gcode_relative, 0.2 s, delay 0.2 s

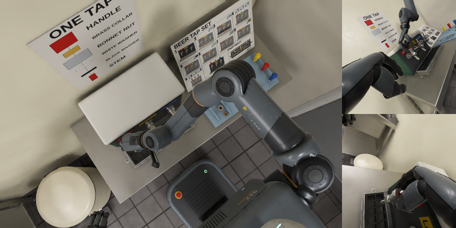R 475 106 985, 0 1 -100, 67 74 0, 23, tips 16 27 123, 25 66 124, 6 66 124, -13 41 58. L 330 370 977, 37 -39 -84, -60 59 -54, 22, tips 17 -27 123, 25 -66 124, 6 -66 125, -14 -66 121. Base. Camera 316 44 2107, 15 -12 -98, -64 -76 0

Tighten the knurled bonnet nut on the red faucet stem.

T1 G91 G1 X-0.3 Y-0.6 Z-0.1 A0.2 B0.3 C-24.3 S7.6
T2 G91 G1 X0.0 Y0.0 Z0.0 A0.0 B0.0 C0.0 S22.2
